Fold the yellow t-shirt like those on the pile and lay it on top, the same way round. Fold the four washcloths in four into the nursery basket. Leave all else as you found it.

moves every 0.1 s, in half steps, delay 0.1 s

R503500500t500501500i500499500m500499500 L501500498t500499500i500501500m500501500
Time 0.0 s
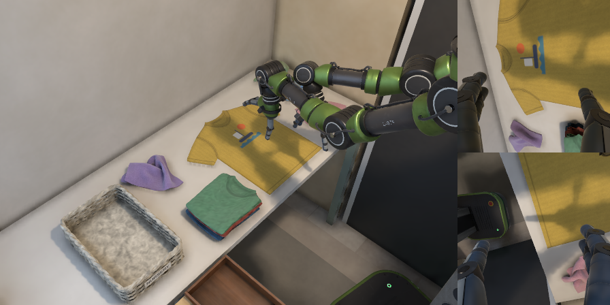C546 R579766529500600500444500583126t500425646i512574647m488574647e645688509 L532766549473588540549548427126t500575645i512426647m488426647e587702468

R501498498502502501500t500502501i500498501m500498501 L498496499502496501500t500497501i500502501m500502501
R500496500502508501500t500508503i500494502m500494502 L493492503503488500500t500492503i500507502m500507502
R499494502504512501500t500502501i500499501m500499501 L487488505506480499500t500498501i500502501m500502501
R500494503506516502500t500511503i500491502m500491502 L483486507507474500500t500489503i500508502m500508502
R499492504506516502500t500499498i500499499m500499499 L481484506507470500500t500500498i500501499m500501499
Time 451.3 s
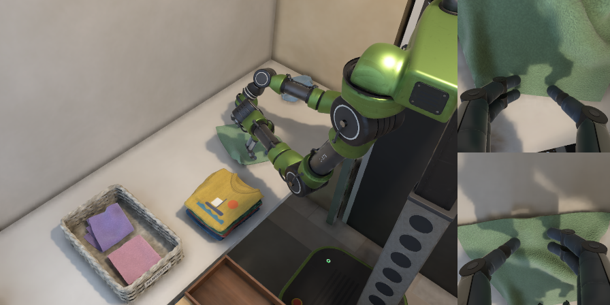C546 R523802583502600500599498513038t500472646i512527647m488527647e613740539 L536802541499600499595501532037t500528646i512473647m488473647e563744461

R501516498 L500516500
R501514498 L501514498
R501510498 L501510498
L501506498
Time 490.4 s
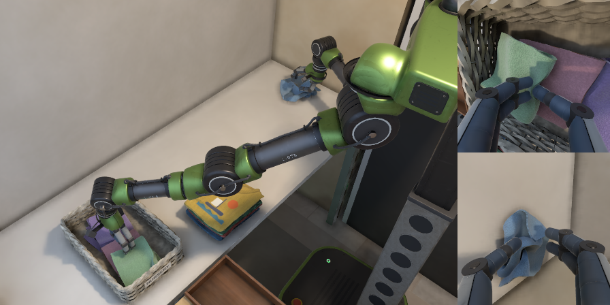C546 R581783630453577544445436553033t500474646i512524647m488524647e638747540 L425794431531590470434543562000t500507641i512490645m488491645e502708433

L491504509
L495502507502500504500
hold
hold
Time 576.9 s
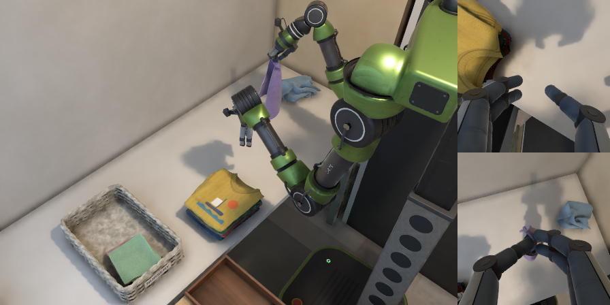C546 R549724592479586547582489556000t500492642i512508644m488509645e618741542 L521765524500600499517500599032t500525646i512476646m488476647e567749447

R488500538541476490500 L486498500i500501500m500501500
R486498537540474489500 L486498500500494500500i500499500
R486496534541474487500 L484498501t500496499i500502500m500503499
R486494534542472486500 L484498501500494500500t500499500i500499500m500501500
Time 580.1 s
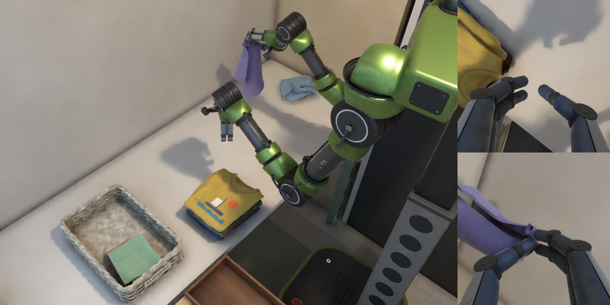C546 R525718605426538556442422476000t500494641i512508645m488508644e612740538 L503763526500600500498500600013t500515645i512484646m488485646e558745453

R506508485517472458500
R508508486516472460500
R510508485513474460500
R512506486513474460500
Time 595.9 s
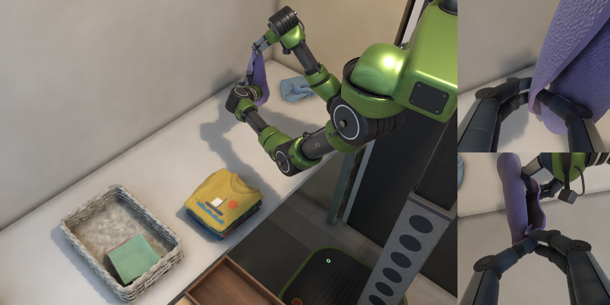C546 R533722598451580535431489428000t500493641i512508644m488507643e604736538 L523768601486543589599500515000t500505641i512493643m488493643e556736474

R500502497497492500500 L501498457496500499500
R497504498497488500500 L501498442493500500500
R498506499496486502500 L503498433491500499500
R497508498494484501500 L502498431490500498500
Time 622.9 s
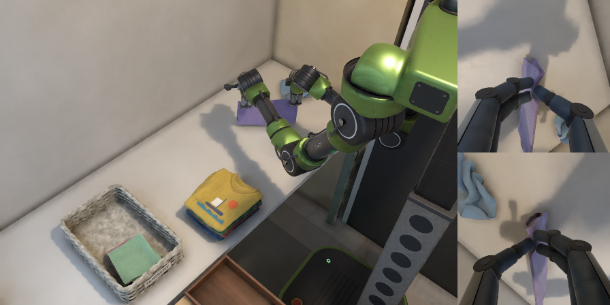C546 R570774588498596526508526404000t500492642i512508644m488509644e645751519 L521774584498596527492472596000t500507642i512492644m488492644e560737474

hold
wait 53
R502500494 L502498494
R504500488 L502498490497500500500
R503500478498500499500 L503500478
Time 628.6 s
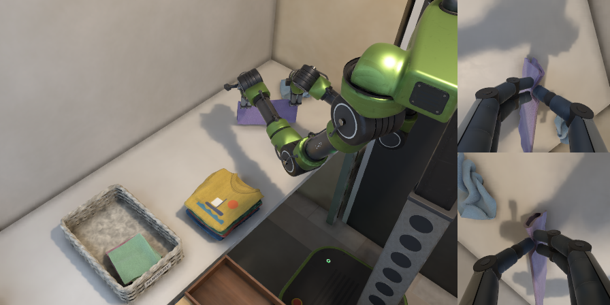C546 R570774588498596526508526404000t500492642i512508644m488509644e645751519 L521774584498596527492472596000t500507642i512492644m488492644e560737474

R503500468497500500500 L503500468496500499500
R504500456494500501500 L504500456493502500500
R504500446493500500500 L502498448493502500500
R505498437490502500500 L504498439490502500500
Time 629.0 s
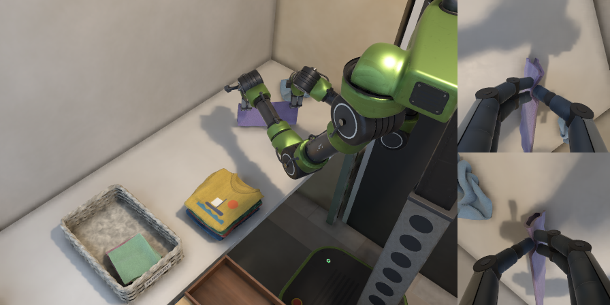C546 R570774585498597525508525404000t500492642i512508644m488509644e646751518 L522774580498597525492474596000t500507642i512492644m488492644e561739472

R505498430488502499500 L504500432490502500500
R506500421487502501500 L505500427488502499500
R505500416486502500500 L505500420486502500500
R506500411486500500500 L505500416486502500500
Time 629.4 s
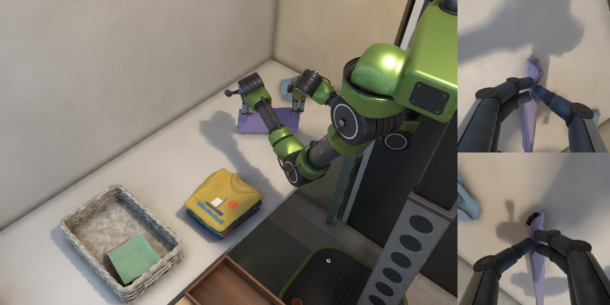C546 R570774575498598520508520402000t500493642i512508644m488509644e649751516 L522774571498598521494479598000t500507642i512492644m488492644e562742467

R506500409486502500500 L505498413484502498500
R507500407484502498500 L506500411484502498500
R507500407483502500500t500522487 L505498413484502498500
R507500410481502499500 L505500413481502499500
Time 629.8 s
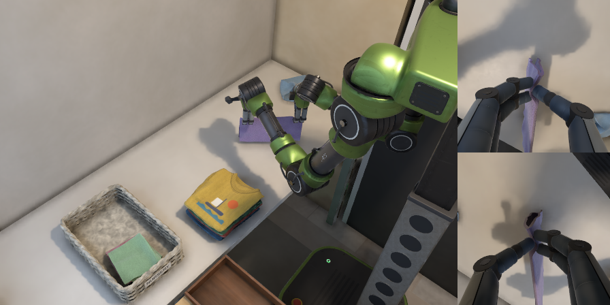C546 R571774561498599513507513401000t500493642i512508644m488509644e651751515 L523774558499599513495487599000t500507642i512492644m488492644e564745460

R506500411481502499500 L504500415481502499500
R505500416481502499500 L504500417481502499500
R506500419481500499500 L504500422481502499500
R506500426481500499500 L503500429481502499500
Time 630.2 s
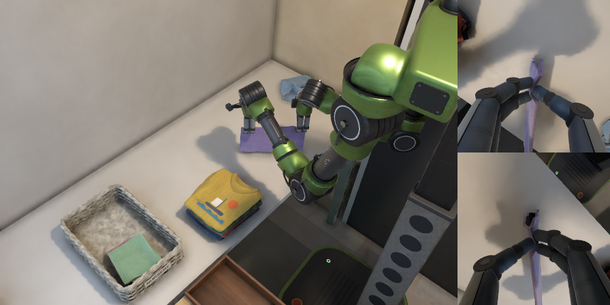C546 R572774547498600504506504400000t500493642i512508644m488509645e653751515 L523774545500600504496496600000t500507642i512492644m488492644e566747455

R506500433481500499500 L504500435481502499500
R506500443483502500500 L505500445483502500500
R505500452483502500500 L503500453483502500500
R504500463484502498500 L503500465484502498500
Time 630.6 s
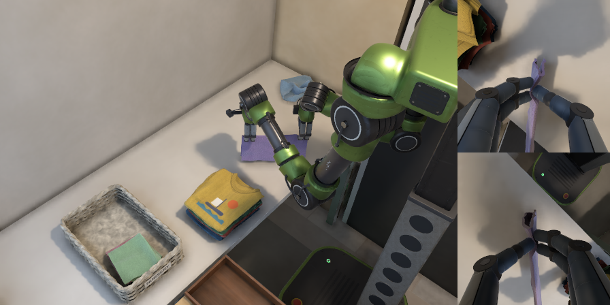C546 R572774536499600495506495400000t500493642i512508644m488510645e653751515 L524774534500600495497505600000t500507642i512492644m488492644e567748451

R503500475484502498500 L502500477484500498500
R501502488486502500500 L501502488486500500500
R501506498486500500500 L501506498486500500500
R501512508486500500500 L501510508486500500500
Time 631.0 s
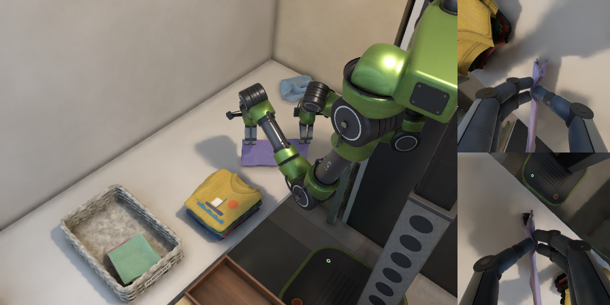C546 R573774532499599487505487401000t500493642i512508644m488510645e653751515 L524774530501599487497513599000t500507642i512492644m488492645e567748452

R501516513487500498500 L501516516486500500500i500518491
R501522520485502497500 L501520520486500500500
R501524523487502498500 L501524523486500500500
R500528527487502498500 L500528527487500501500
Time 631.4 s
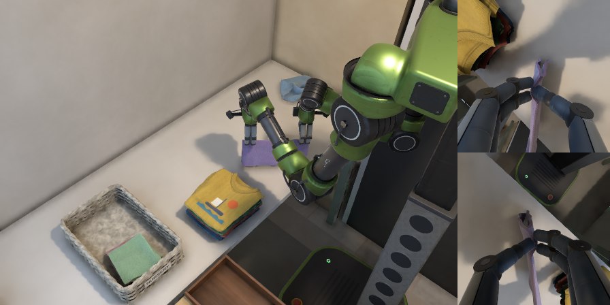C546 R573776533500598479504479402000t500493642i512508644m488510645e652751515 L524776531501598479497521598000t500507642i512492644m488492645e566746456

R501530530487500498500 L501530530487500501500
R501530530487500498500 L501530530487500501500
R501530530488500499500 L501530530488500499500
R501528530488500499500 L500528532490500500500
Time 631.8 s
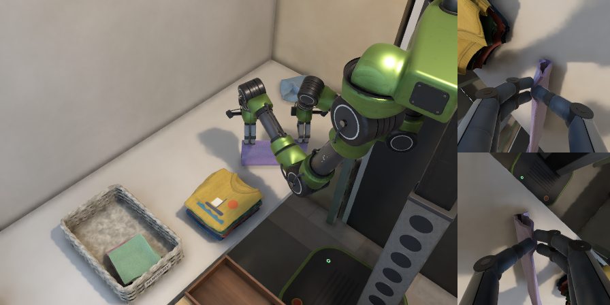C546 R573780537501596472503472404000t500493642i512508644m488510645e651751516 L524780536501596472497528596000t500507642i512492644m488491645e564744461

R501528530490500500500 L500528532490500500500
R501528533490500500500 L500526532490500500500
R500528534490500500500 L500528534490500500500
R501530537490500500500 L499528536490500500500
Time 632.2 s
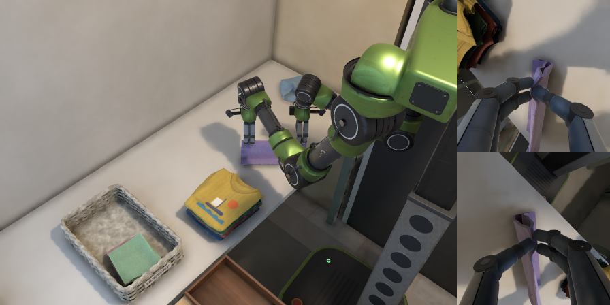C546 R572784542501594466503466406000t500493641i512508644m488510645e650751516 L524785540501594466497534594000t500507642i512492644m488491645e562742467

R501530537490500500500 L501530537490500500500
R501530537490500500500 L501530537
R501530537 L501528537493500500500
R501528537493500500500 L499528536493500500500
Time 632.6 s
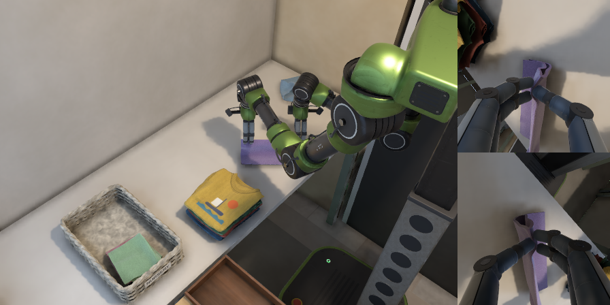C546 R572789548502592461503461408000t500493641i512508644m488510645e648751517 L524789546502592461497539592000t500507642i512492644m488491645e560738474

R501528537 L500528534493500500500
R502526536494500501500 L500528534
R502528536494500501500 L500526534494500501500
R502528536 L501526537
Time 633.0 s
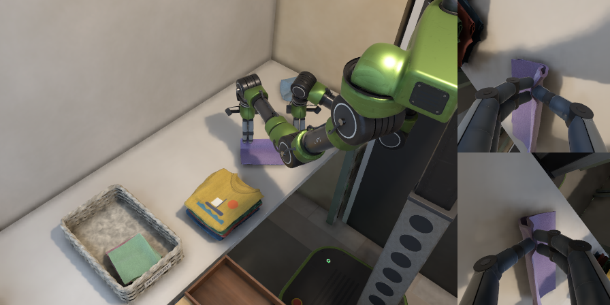C546 R572793554502591458503458410000t500493641i512508644m488510645e645751519 L524793552502590457497543590000t500507642i512492644m488491645e558733481

R501528537496500499500 L501528537496500499500
R501528537496500499500 L501528537497500500500
R500528534496500499500 L499528536497500500500
R500526532496500499500 L499524533497500500500
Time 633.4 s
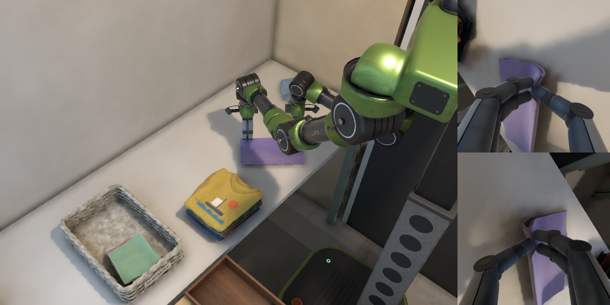C546 R572797559502589455503455411000t500493641i512508644m488510645e643751521 L524798557502589455498545589000t500507642i512492644m488491645e556727488

R500522527 L499520529497500500500
R501516523 L499516522
R501512516t500521488i500482491m500480490 L501512516t500479488i500517492m500519491
R500506510t500519489i500483492m500481491 L501506508t500481490i500516493m500518492
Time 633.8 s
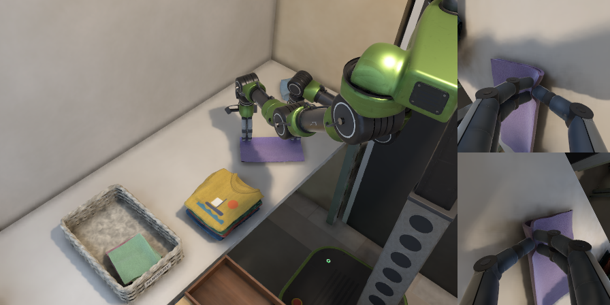C546 R572801564502588453503453412000t500493641i512508644m488510645e640750523 L523801562502588453498547588000t500506642i512492644m488491645e554719496

R501502506t500517491i500486493m500484492 L501500506t500484491i500513494m500515493
Rt500513493i500488495m500486494 L500498503t500488494i500510496m500512495
R500498503499500502500t500512495i500490496m500488495 L500498503t500489495i500509496m500511495
R500498503t500508498i500493498m500491497 L500496503t500493498i500506498m500507497
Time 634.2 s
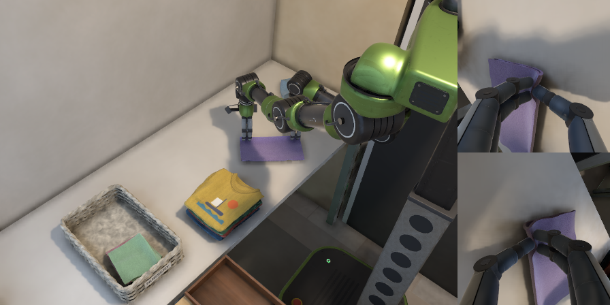C546 R572802565502588453503453412000t500493642i512508644m488510645e640750524 L523802564502588453497547588000t500507642i512491645m488491645e553716499

R500496503t500498501i500501500m500499499 L500496503t500503501i500499500m500499500
R500496503t500491503i500506501m500505501 L500496503t500509503i500494501m500494501
Rt500489503i500508501m500506501 Lt500511503i500493501m500493501
R500496503t500488503i500508502m500508502 L500496503t500510502i500492501m500492501
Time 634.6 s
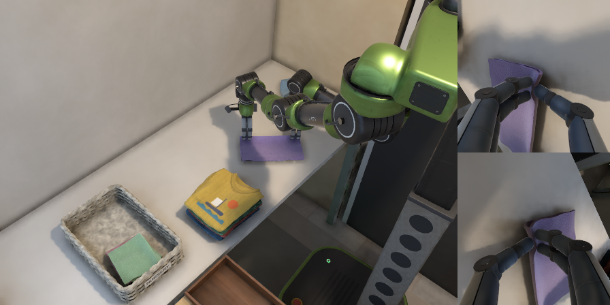C546 R572801566502588452504452412003t500490643i512510645m488511645e640750524 L523801564502588453497547588003t500510643i512489645m488489646e553715499

Rt500493501i500506501m500506501
R500496503t500497500 L500496503m500496500
Rt500498500i500504500m500504500 Lt500503500i500496500m500496500
R502496501 L502496501t500503500
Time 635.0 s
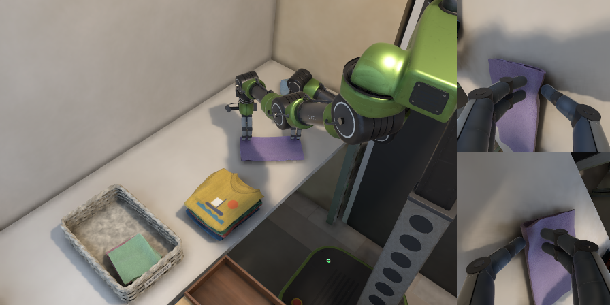C546 R572801567501588452504452412022t500479646i512518647m488519647e639750525 L523801565502588453497547588021t500519645i512482646m488482647e553714500

R502496501t500497500i500504500m500503500 L502496501t500504500i500496500m500496500
R500496503t500497500 L500496503
L500496503
hold
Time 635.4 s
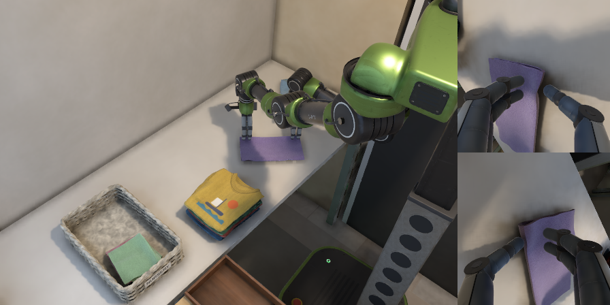C546 R572800567502588452504452412028t500477646i512522647m488522647e639750525 L523800565502588453497547588028t500523645i512478646m488478647e553713501

hold
hold
R503494500501502498500 L501492498500502500500
R503488502 L501486498503504500500t500501500i500499500m500499500
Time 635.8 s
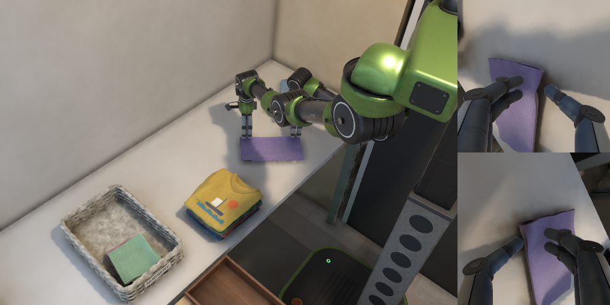C546 R572800567502588452504452412030t500476646i512523647m488522647e639750525 L523800566502588453497547588030t500524645i512477646m488477647e553712501

R504478505503504500500 L501474498504508501500
R505468506503504500500 L502466497507510500500
R506460509504506501500 L502458497510514500500
R508456510504508501500 L503454495513518499500t500501500i500499500
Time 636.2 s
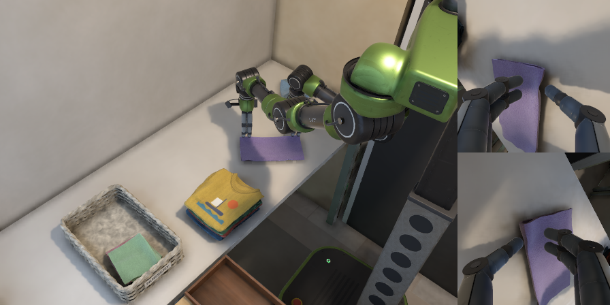C546 R572797568501588453502453412030t500476646i512523647m488522647e639750525 L523796566500590455501545590031t500525645i512476646m488476647e554717498

R508456513504508501500 L504458498513518499500
R510458514503510500500 L504466498513520499500m500499500
R508460516502510501500 L505478496511522498500
R510464517500512500500 L509488494510524497500t500501500i500499500
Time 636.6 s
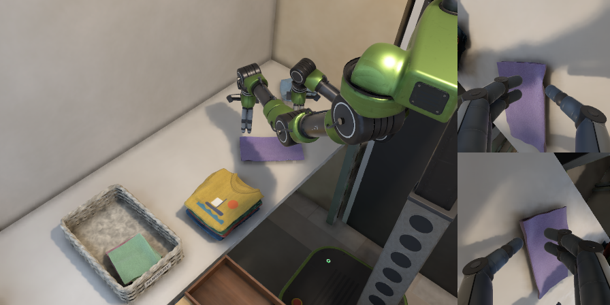C546 R573790571499589455498455411030t500476646i512523647m488522647e639750526 L523790566496592462510538592033t500526646i512476647m488476647e556724492

R511466520499514502500 L513492492510526497500
R513468524498518503500 L518496488510528497500m500499500
R515468528497522505500 L523496484511532498500
R515468530495524507500 L528498481511536498500t500501500i500499500
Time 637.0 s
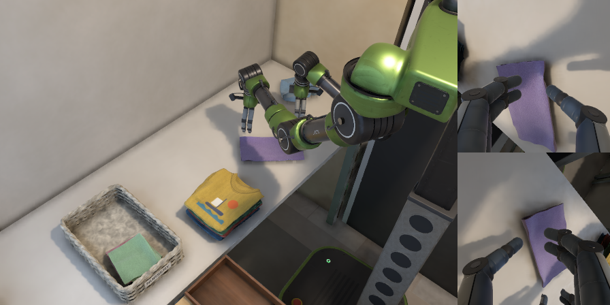C546 R574785574494589455491455411030t500476646i512523647m488522647e638749527 L525789565493594468523533591034t500526646i512475647m488475647e557728488

R516468533494528505500 L532498476511538495500
R517468534493532507500 L534498475511540495500m500499500
R518468537491534506500 L536498474511542495500
R521466539490538508500 L537498472509544494500i500499500
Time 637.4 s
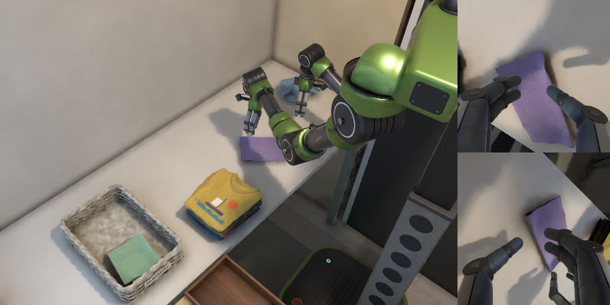C546 R577780579484587454480451415030t500476646i512523647m488522647e638749529 L530789562489596475542527587036t500527646i512474647m488474647e560733481

R522466542490540508500 L537498472509544494500
R522468542489542509500 L537498472509544494500t500501500m500499500
R521470544490542510500 L536500474509542494500
R521470544491544513500 L536500474507542493500i500499500
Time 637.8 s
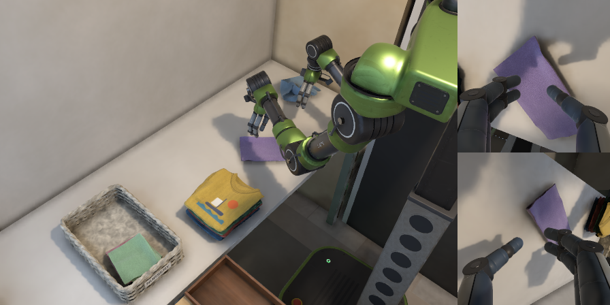C546 R579775586471584454465445424030t500476646i512523647m488522647e638749533 L535788559486598483561522576037t500528646i512473647m488473647e563738475

R522470542494544515500 L532500476506540492500
R522472542495544518500 L528500478506538492500
R522472542495544518500 L524500483504536491500
R522474542495544518500 L521504483504536491500t500501500m500499500
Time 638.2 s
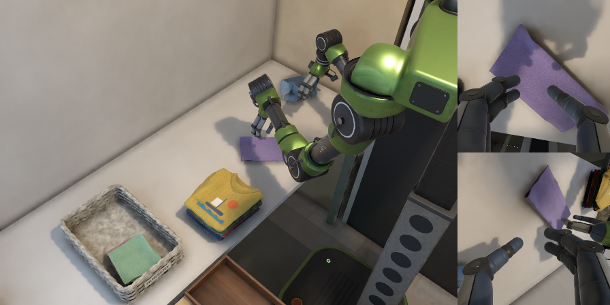C546 R582770593454579459453439436030t500476646i512523647m488522647e639748535 L540788555487599490577517562038t500528646i512473647m488473647e565740471

R521474539495542518500 L521506483504538491500
R521476539495540518500 L521510483504540491500
R519478535493538517500 L520512485504540491500
R517480534493538517500 L520514485502540490500i500499500
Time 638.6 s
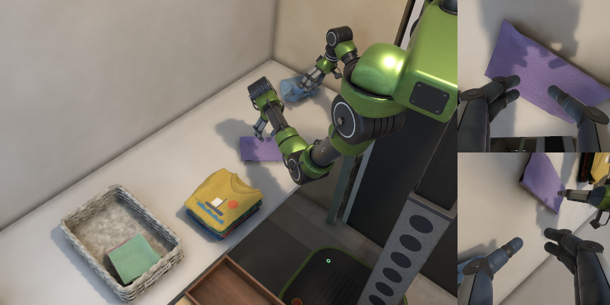C546 R584766599439572469447433449030t500476646i512523647m488522647e642748535 L543789553490599494588512546039t500529646i512473647m488472647e565741469

R517482531492534514500 L520516485501540491500
R516484529494532513500 L519518487501540491500
R514484525495528511500 L516518487503538492500
R514486522493526510500 L516518487503534492500t500501500m500499500
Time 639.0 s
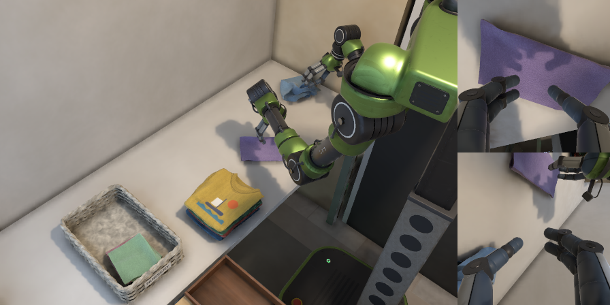C546 R587763605428566478444427462030t500476646i512523647m488522647e643749536 L546792552494600497596507526040t500529646i512472647m488472647e565741469

R511488520494522508500 L512516489503530492500
R508490516495518507500 L511514491502526494500
R506494512497512505500 L510510492501520496500
R505496506498508503500 L506508495502514497500
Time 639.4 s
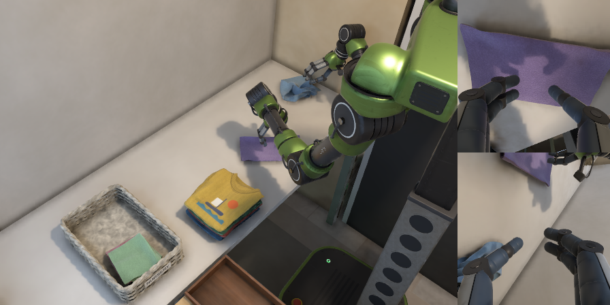C546 R588762608424563485443423470030t500476646i512523647m488522647e644749536 L548794550497600499599503510041t500530646i512472647m488471647e565741469

L505504496501508498500
R503498500
hold
hold
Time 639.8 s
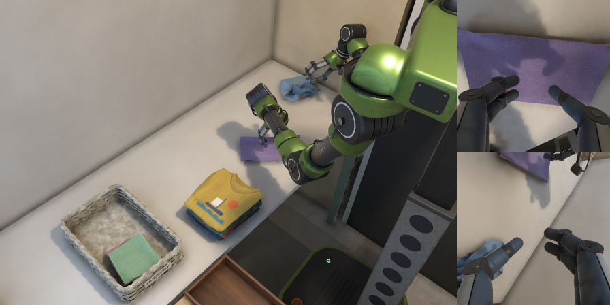C546 R588761609422562486443422473030t500476646i512523647m488522647e644748536 L549795550498600500600502506041t500530646i512472647m488471647e565741469

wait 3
R500498497
hold
hold
R500500497 L500508497
L500514497
L498524496
L499528494
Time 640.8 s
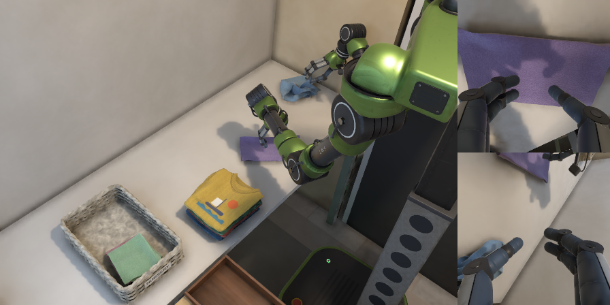C546 R588761609422562486443422473030t500476646i512523647m488522647e644748536 L548796550498600500600502506041t500530646i512472647m488471647e565741469

L499528494
L501526496
L501522498
L501520498
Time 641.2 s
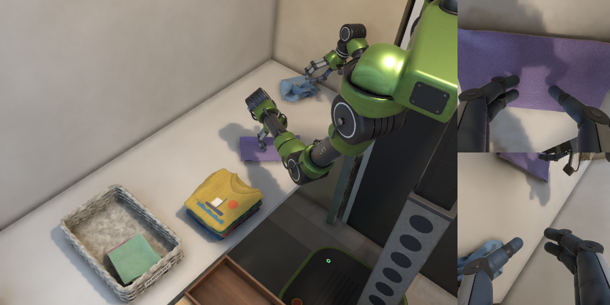C546 R588761609423562486443422473030t500476646i512523647m488522647e644748536 L548800549498600500600502506041t500530646i512472647m488471647e565741469

L501518498
L501516498
L501512498
L501508498
